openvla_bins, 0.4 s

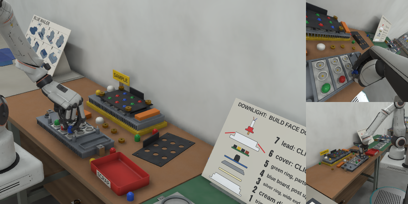R -323 93 1800, -1 91 41, 98 9 -19, 15, tips 21 47 176, 33 83 178, 8 84 178, -15 61 80, -31 59 72. Base. Camera 909, 1 -91 -41

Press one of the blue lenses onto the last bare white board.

128 129 129 128 128 128 0 128 128 128 128 128 128 128 128 128 128 128 128 128 128 128 128 128 128
